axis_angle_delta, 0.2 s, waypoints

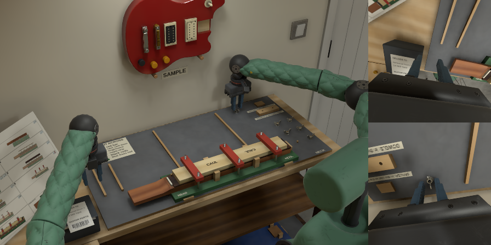R 962 -231 42, 0 0 -100, -7 100 0, 26. L 678 508 133, 0 0 -100, -1 -100 0, 38. Base. Camera -478 721 1150, 74 -35 -57, -44 -90 -1

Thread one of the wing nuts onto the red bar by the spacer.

right position: 0.0 0.0 -1.2; rotation: -0.01 0.08 1.00 0.8
left position: 0.0 0.0 0.0; rotation: 0.80 -0.56 0.21 0.1
base: 0.0 0.0 0.0
